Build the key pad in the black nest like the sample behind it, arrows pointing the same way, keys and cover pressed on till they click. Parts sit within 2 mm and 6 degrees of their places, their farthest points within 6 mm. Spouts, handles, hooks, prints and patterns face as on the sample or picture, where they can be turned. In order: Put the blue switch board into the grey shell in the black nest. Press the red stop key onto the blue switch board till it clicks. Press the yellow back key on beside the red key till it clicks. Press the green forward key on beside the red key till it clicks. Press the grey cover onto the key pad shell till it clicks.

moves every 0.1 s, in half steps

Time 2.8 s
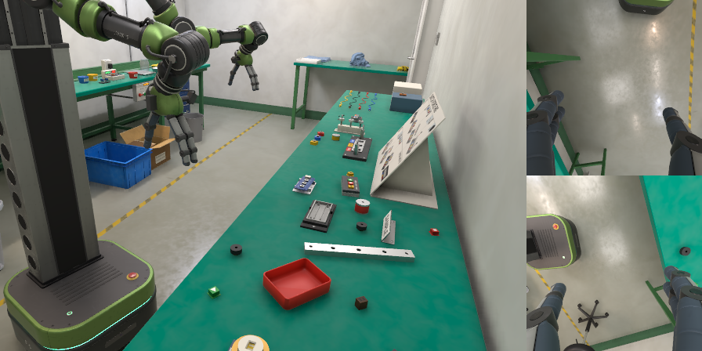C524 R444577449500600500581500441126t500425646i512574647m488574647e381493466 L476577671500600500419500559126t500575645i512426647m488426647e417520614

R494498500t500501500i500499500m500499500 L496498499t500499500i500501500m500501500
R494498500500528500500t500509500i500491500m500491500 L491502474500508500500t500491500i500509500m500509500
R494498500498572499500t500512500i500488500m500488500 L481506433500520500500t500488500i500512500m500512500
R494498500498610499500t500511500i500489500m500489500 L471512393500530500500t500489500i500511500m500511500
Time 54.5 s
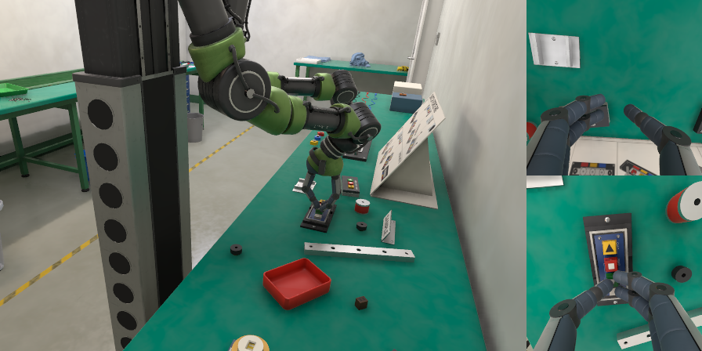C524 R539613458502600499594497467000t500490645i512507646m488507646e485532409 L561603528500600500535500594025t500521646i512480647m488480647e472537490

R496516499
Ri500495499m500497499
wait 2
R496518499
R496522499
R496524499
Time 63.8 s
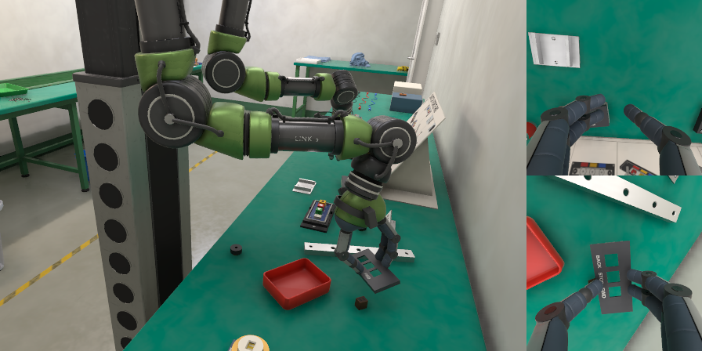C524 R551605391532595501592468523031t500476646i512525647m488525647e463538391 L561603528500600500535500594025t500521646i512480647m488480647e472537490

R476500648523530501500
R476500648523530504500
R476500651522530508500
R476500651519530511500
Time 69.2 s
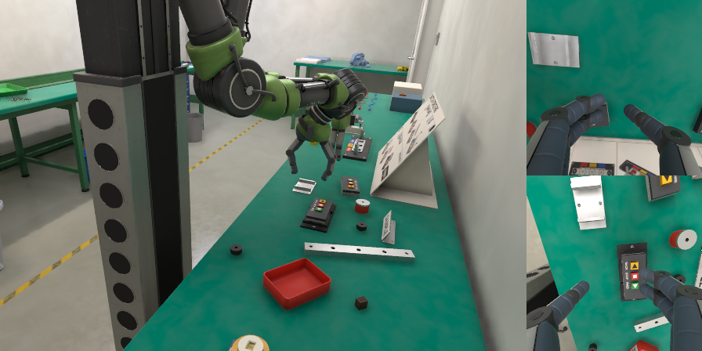C524 R532597474502600499594498466066t500458646i512541647m488541647e482532413 L561603528500600500535500594025t500521646i512480647m488480647e472537490

hold
hold
hold
hold
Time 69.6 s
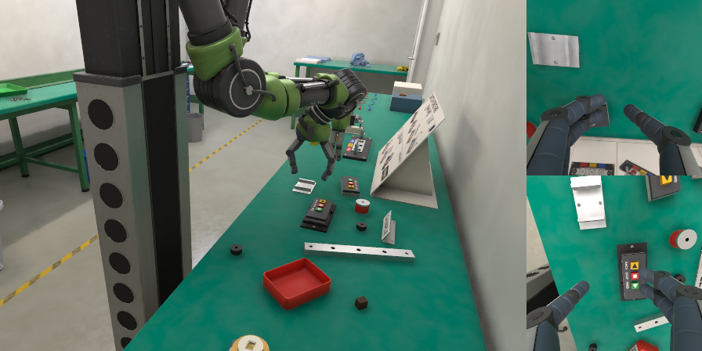C524 R532597474502600498594498466066t500458646i512541647m488541647e482532413 L561603528500600500535500594025t500521646i512480647m488480647e472537490

hold
hold
hold
hold
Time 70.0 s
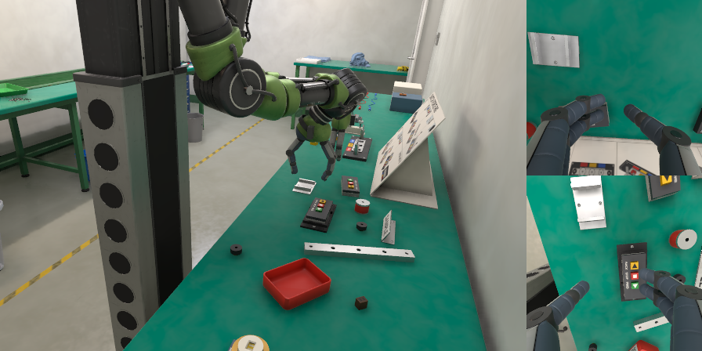C524 R532597474502600498594498466066t500458646i512541647m488541647e482532413 L561603528500600500535500594025t500521646i512480647m488480647e472537490

done
